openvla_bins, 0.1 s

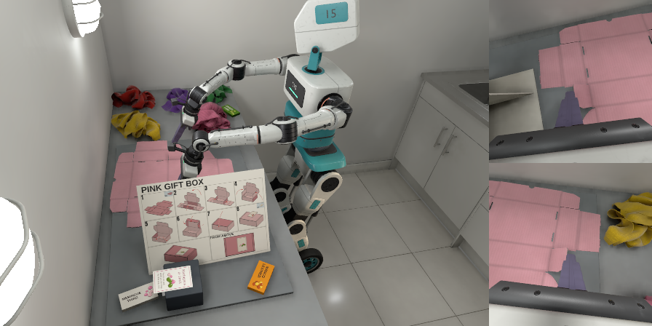R -320 -103 1644, -49 71 51, -15 -64 76, 0. L -265 116 1377, -44 74 51, -16 -62 77, 0. Base. Camera 1932, 6 -78 -63

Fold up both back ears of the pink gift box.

130 131 120 124 129 127 1 127 121 133 130 129 129 0 128 128 128
